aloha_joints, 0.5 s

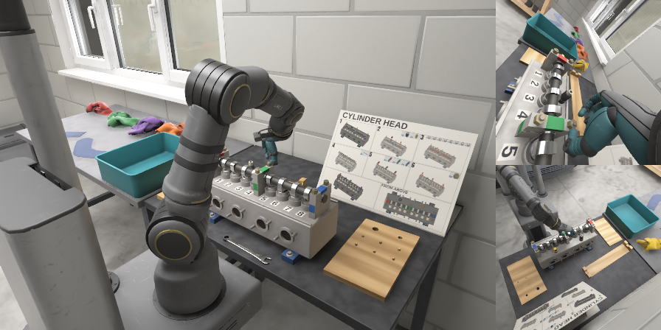R joints -130 -17 -121 110 22 40 -67, 470 111 987, 0 0 -100, 54 84 0, 14, tips 14 21 91, 14 59 92, 6 37 62. Torso joints 524. Base. Camera -247 -466 1433, 66 61 -44, 66 -75 -5
[-2.263, -0.294, -2.113, 1.915, 0.392, 0.702, -1.172, 0.18, 0.014, 0.021, 0.091, 0.014, 0.059, 0.092, 0.006, 0.037, 0.062, 0.524, 0.000, 0.000, 0.000]

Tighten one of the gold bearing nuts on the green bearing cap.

[-2.278, -0.331, -2.123, 1.932, 0.367, 0.659, -1.174, 0.07, 0.015, 0.026, 0.091, 0.015, 0.049, 0.092, 0.006, 0.037, 0.062, 0.524, 0.000, 0.000, 0.000]
